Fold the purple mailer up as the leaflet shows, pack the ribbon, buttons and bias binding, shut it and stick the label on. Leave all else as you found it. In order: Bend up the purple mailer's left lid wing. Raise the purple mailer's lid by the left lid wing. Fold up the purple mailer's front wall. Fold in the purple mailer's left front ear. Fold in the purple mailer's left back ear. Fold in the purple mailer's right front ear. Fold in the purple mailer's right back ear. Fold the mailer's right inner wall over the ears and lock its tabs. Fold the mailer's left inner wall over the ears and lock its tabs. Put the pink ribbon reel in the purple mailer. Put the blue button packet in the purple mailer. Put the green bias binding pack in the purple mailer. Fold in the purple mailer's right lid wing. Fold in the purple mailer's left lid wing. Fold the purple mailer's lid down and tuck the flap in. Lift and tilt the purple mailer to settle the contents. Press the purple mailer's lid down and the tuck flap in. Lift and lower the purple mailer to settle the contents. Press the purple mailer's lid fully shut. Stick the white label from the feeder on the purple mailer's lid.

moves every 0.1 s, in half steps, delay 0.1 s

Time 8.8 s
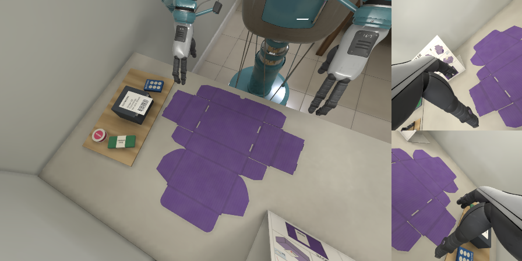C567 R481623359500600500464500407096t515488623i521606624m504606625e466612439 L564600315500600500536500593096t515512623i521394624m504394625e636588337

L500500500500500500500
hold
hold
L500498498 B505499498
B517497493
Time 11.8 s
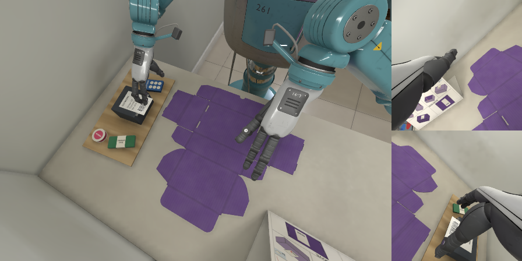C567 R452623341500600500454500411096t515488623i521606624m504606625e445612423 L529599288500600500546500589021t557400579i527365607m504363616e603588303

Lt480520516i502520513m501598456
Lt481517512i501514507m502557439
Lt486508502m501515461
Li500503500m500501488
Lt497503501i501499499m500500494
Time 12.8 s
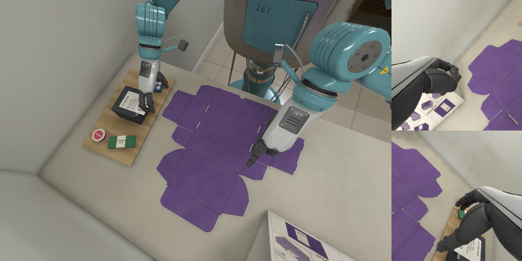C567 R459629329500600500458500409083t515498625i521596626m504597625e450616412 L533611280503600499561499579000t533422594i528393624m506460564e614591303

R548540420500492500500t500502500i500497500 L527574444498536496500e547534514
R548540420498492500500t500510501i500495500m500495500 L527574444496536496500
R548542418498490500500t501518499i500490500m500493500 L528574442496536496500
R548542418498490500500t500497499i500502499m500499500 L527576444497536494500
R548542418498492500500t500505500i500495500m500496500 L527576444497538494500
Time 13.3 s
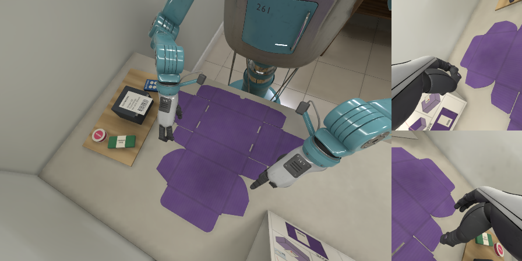C567 R471640307500600501466501406060t516514626i521586626m504591625e461618395 L541631264507600495584497554000t532422594i528394624m506460564e623598306

R546542420498492500500t499487499i500507499m500503500 L527576444496538496500
R544544420500492500500t500492499m500502500 L525578444497536494500
R540552421500492500500 L521580452495532489500
R523566430502494500500 L509586471492522481500
R507574446502498498500 L497582490488512477500
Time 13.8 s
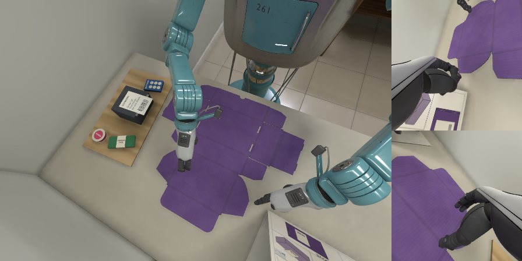C567 R482654286500600502473502404077t515501624i521593625m504593625e475615379 L547652251514598489596490527000t532422594i528394624m506460564e618601307

R501560472 L494548497490506483500
R499538492 L498514500
R498528500
R498524500500500500500
R498520502
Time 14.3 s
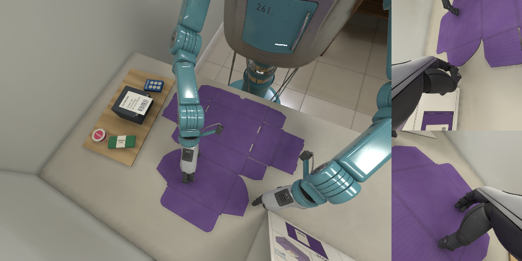C567 R482663282500600501473501404076t515501624i521593625m504591624e480615377 L546658251521596484595484526000t532422594i528394624m506460564e615602307

hold
Ri500501500m500503501
Rm500504501
hold
Ri500502500m500505502
L498502498
Rm501506502
hold
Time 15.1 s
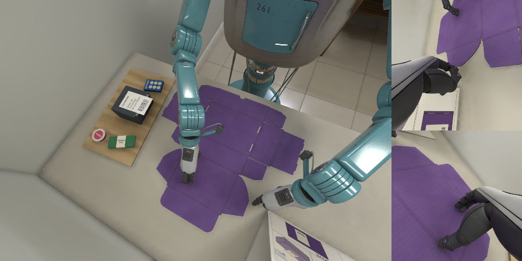C567 R482663282500600500473500404077t515501624i521594625m504591625e480615377 L546658251521596484595484526000t532422594i528394624m506460564e615603307

Ri500499500m501507502 L500502498
Rm501508501
hold
R500520504504500498500m500509501 L498506498
R500526504502500498500 L496514498
R500526504502500498500m500510501 L494518497
L494520497
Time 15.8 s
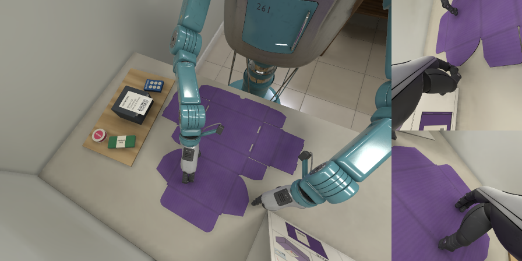C567 R482663281499600499473498404078t514500624i521593625m504593625e480616378 L546660251521596484595484526000t532422594i528394624m506460564e614603308

L488516501
L479508506
L482508504505500509500i501497498
Rm501508501 L494514501514500523500i502495497
L500518498517502532500i503493496
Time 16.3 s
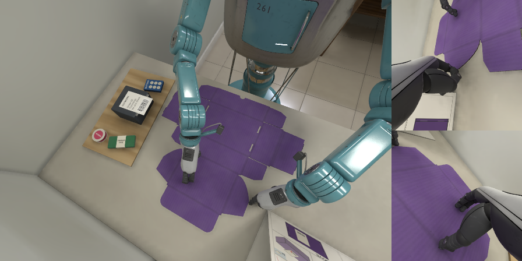C567 R482663281499600499473499404078t514500624i521593625m504593625e480616377 L543663252513598488596490526000t533422594i525398626m506460564e613605309

Rt502501501 L500518498519502534500i504492495
Rm501508501 L500516498519502534500i505491494
L498516500519502534500i505490493
L496512502519502536500i506492494
Rt501504500i500497500m500501500 L492506503519502536500i507488494
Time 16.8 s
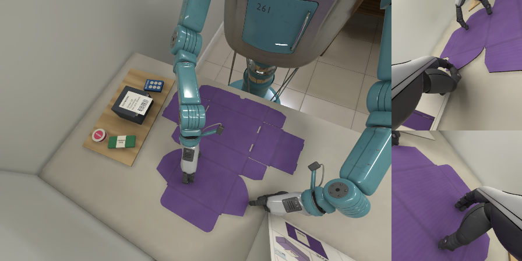C567 R482663281499600499473499404080t514500625i521593625m504595625e480616377 L544667252482598504595516526000t532422594i526397621m506460564e613610311

Rt501511501i500493501m500496500 L490498503513502527500
Rt501518501i500489501m500493500 L487488505507502513500i508486494
L485478507i507485494
Rt502515500i500493500 L483474506i507488496
Rt502511500i500496500 L481476508i506491498
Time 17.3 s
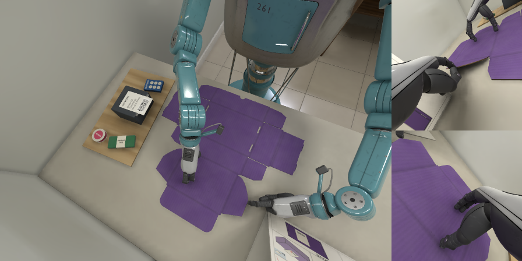C567 R482663281500600499473499404070t513504625i521588626m504591625e480615377 L543663252470595510592526528000t532422594i530389618m506460564e613610312

Rt502507500i500499500m500499500 L479478508
Rt502504500i500501500m500500501 L490488503i502496499
Rt502503500i500502500m500501500 L509502493i501498500
Rt502501500i500503500 L523506488503496494500i497502502
Rt502500500 L523502494507486487500i496504503e529492495
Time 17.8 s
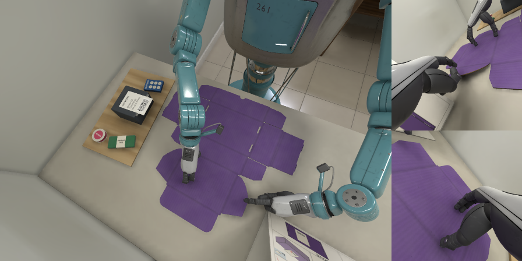C567 R482663281500600499474499404071t513503624i521588626m504591625e480616377 L543660253471595511593525528000t532422594i533384618m506460564e615610311

Rm500502500 L516498502512480483500i496506504
Rt502499500i501504499 L514496505512478483500
L512500503509484487500
Li499502500
R497526508
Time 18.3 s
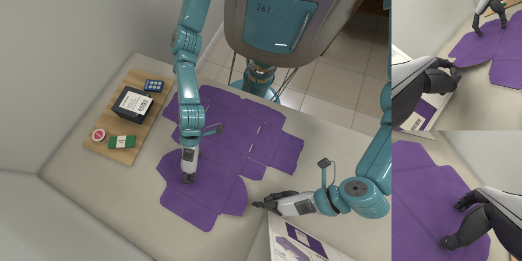C567 R482663281500600499474499404074t513502624i521591625m504591624e480616377 L547659254481597515590511543000t532422594i529390622m506460564e621608311

hold
Rt502499500i500501500
L496500498495504491500
L494500495488508481500
L493500493482512476500
L493500491478514474500
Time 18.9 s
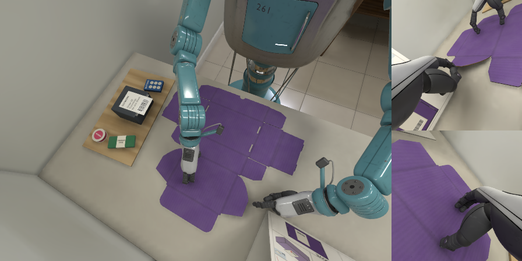C567 R482663281500600499474499404074t513503624i521592625m504592624e480616377 L547659253491599509592505539000t532422594i529390621m506460564e620606309

L493500491479514472500
L493502493481514472500
L493502493480514474500
L493502493480514474500
L495502493484510480500
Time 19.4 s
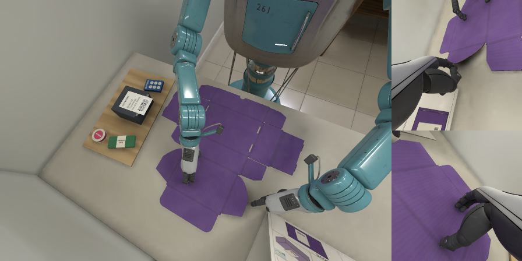C567 R482663281500600499474499404074t513503624i521592625m504592624e480616377 L546659251515598489596488527000t532422594i529390621m506460564e614602307

hold
hold
hold
hold
L500504500500500498500
hold
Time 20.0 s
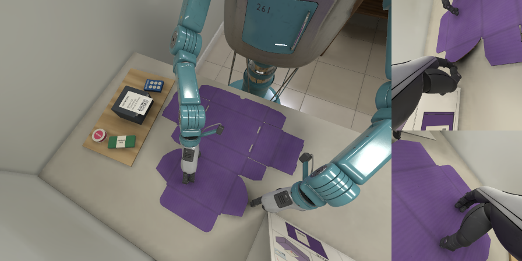C567 R482663281500600499474499404074t513503624i521592625m504592624e480616377 L546659250521596484595484525000t532422594i529390621m506460564e613602307

L498504500
hold
hold
L498504500
R497528508 L496514502502500502500
R497530508 L490522503
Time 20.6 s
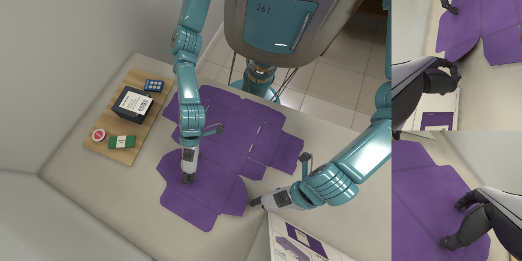C567 R482663281500600499474499404074t513503624i521592625m504591624e480616377 L546660250521596484595483525000t532422594i529390621m506460564e613603307

R497532508 L481518506
L475508510502500502500
L483512506507500515500i501499500
L492518503513502527500
L496520500519502532500i504495498
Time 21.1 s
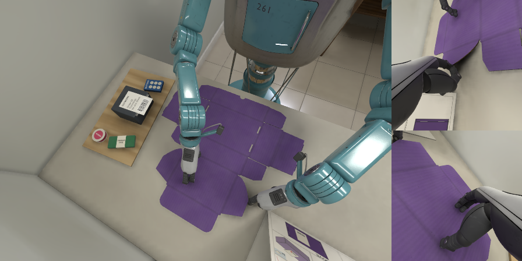C567 R482663281499600499474499404074t513502624i521592625m504591624e480615377 L543663252513598487596490525000t532422594i525397623m506460564e613605309

L498518500519502534500i504494498
L498516500519502534500i505493498
L498516500519502534500i505492497
L496510500519502534500i505493497
L496504500517500532500
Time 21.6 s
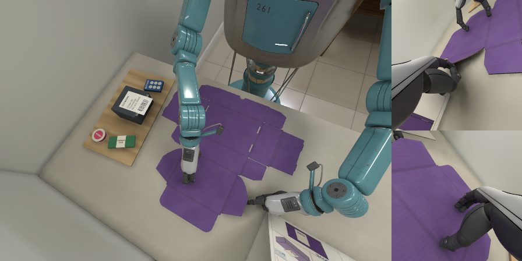C567 R482663281500600499474499404074t513502624i521592625m504591624e480615377 L542667252482598505595517525000t532422594i530390621m506460564e612610311

L496492500510500519500
L496484500i500499499
L494476499
L492476501i499500500
L490476503i499499500
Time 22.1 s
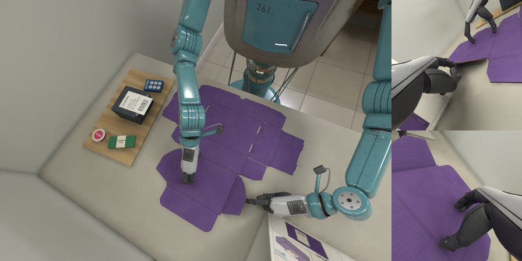C567 R482663281500600499474499404074t513502624i521592625m504591624e480615377 L541663253470595511593526526000t532422594i531389620m506460564e613610311

L490478501
L505492494i500499500
L519504488i500499500
L523506490505492492500e520492496
L520502500509482485500i499501500
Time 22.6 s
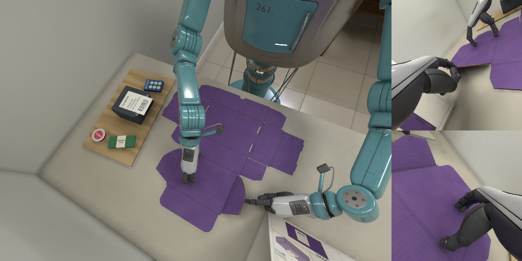C567 R482663281500600499474499404074t513502624i521592625m504591624e480616377 L542660252471595511593525527000t532422594i529388621m506460564e615609311

L516500503512478483500
L514500503512480483500i500501500
L508500501507488489500
hold
hold
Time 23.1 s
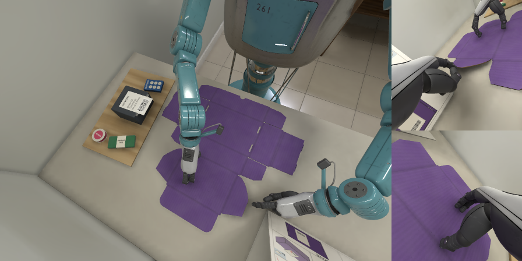C567 R482663281500600499474499404074t513502624i521592625m504591624e480616377 L547659254482597515590511543000t532422594i529390621m506460564e621607310

hold
hold
hold
L498500498
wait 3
L497502494493506489500
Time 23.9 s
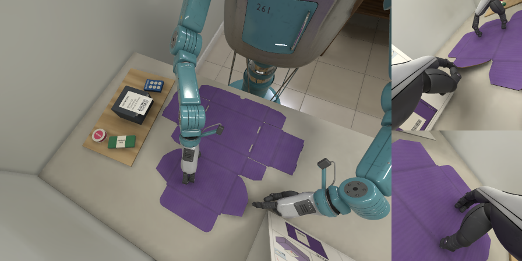C567 R482663281500600499474499404074t513502624i521592625m504591624e480616377 L546659254481597515590511542000t532422594i529390621m506460564e621607310

L495502491484510478500
L493502491479512472500
L493504493479514472500
L493504493481514472500
L495504493480514474500
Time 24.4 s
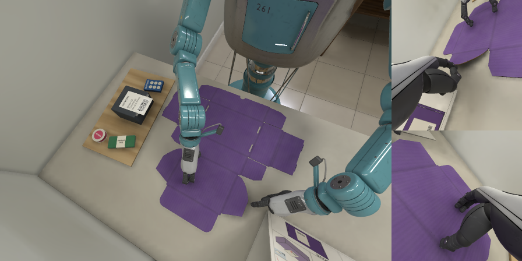C567 R482663281500600499474499404074t513502624i521592625m504591624e480616377 L546659251505600498595496531000t532422594i529390621m506460564e617603308

L495504491480512474500
L495504493480512474500
L494502495487508485500
hold
hold
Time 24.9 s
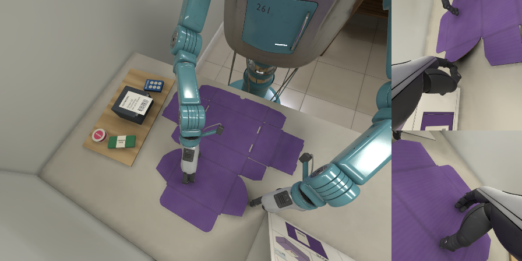C567 R482663281500600499474499404074t513502624i521592625m504591624e480616377 L546659250520597484596484525000t532422594i529390621m506460564e613601307

hold
L498510500
L496516500500500498500
L494520501
L492518501
L485514507
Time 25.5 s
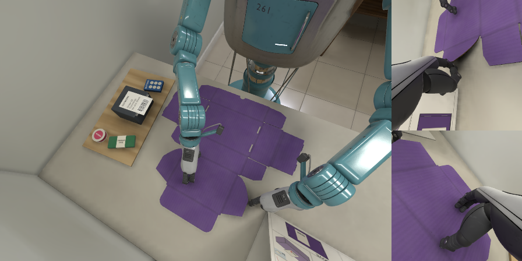C567 R482663281500600499474499404074t513502624i521592625m504591624e480616377 L545662251521596484595483525000t532422594i529390621m506460564e612603307

L481510510502500502500
L487514507509500513500
L494520501516502526500
L498522500519502532500
L500522498519502532500i504495498
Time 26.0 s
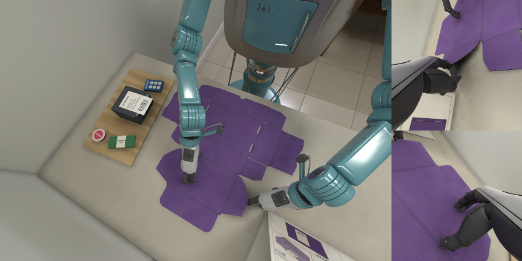C567 R482663281499600499474499404074t513502624i521592625m504591624e480616377 L543664251507599491597495525000t532422594i526394623m506460564e614606309

L500518498519502532500i505494498
L500514498517500534500
L498508500517496532500
L498500502515494528500
L496490500510500519500i500499500
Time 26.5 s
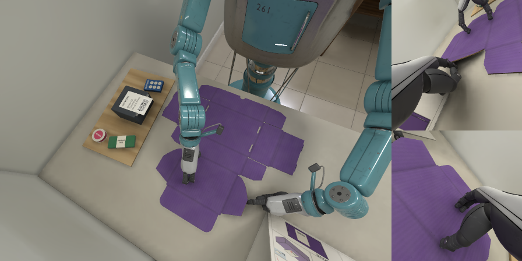C567 R482663281500600499474499404074t513502624i521592625m504591624e480616377 L542667252477597507594520527000t532422594i531388621m506460564e613611312

L496486498505506509500i499500500
L492478497i499499500
L492476499i499498499
L490476501500500500500i500499499
L490478503i500498499e515494495
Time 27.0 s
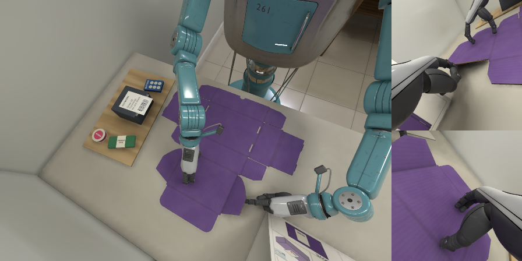C567 R482663281500600499474499404074t513502624i521592625m504591624e480616377 L541662253471595511593525526000t532422594i529389621m506460564e613609311

L502492496i500499499e513492495
L519504490i500500499e508494497
L523506492505492492500
L518502500509482485500i500501500
L516500503512478483500
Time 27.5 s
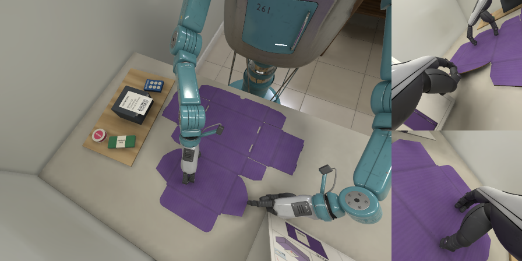C567 R482663281500600499474499404074t513502624i521592625m504591624e480615377 L544660252474596512593521530000t532422594i528390620m506460564e618608310

L514500503512480483500i500500501
L508500501507488489500
hold
Li500501500
hold
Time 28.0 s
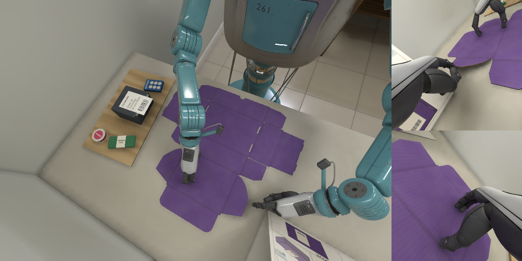C567 R482663281500600499474499404074t513502624i521592625m504591624e480615377 L547659253482597515590510542000t532422594i528390621m506460564e621606310

L498502498498500498500
L496502496491506489500
L495502493484510478500
L493502493480512474500
L495502493480514474500
L495502493480514474500
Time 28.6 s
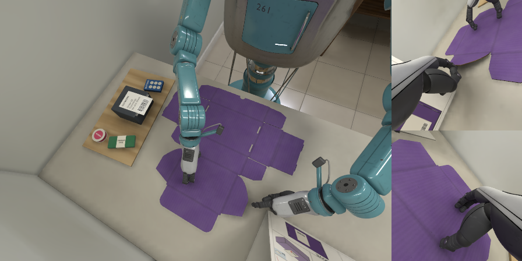C567 R482663281500600499474499404074t513502624i521592625m504591624e480615377 L546659252498600503594501535000t532422594i528390621m506460564e618603308

L493502493481514472500
L493502493481512472500
L493502493480512476500
L496504496487508485500
hold
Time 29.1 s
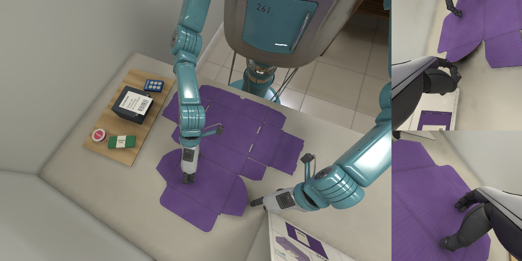C567 R482663281500600499474499404074t513502624i521592625m504591624e480615377 L546659250520597484596484525000t532422594i528390621m506460564e614600306

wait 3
L500504498
hold
hold
L498504498
hold
hold
L494512499
L488518503
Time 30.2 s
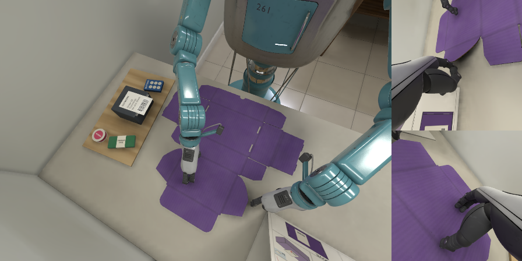C567 R482663281500600499474499404074t513502624i521592625m504591624e480615377 L546660250521596484595484525000t532422594i528390621m506460564e613601306

L479516508
L475508510502500502500
L483508506509500515500
L492514503515502528500i503496499
L498518500517502534500
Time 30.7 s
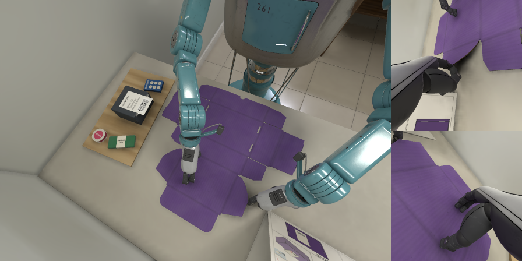C567 R482663281499600499474499404074t513502624i521592625m504591624e480615377 L543663252514598488596489525000t532422594i525396623m506460564e613603308

L498518498519502536500i504494498
L498518500519502534500i505494498
L498516500519502534500i504494497
L498512498519500534500i504494497
L498508498517500532500
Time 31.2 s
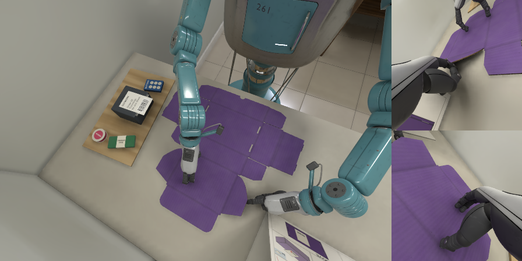C567 R482663281500600499474499404074t513502624i521592625m504591624e480616377 L542666252482598505596516525000t532422594i530390621m506460564e612609311

L496496500510500519500i501497499
L496484500503500506500
L494478499i499499500
L492478501i499500500
L490476503i499500500
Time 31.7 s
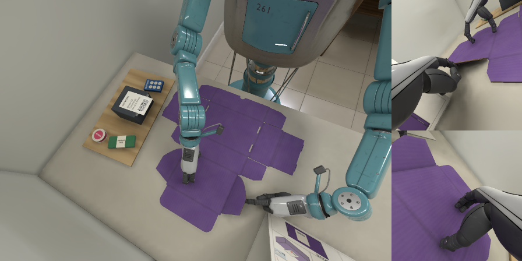C567 R482663281500600499474499404074t513502624i521592625m504591624e480616377 L541663253471595511593526526000t532422594i530388620m506460564e613609311

L490478503i499500500
L505490494i499500500
L519504488
L523506490505492492500i501500500
L520502500509482485500e535492495
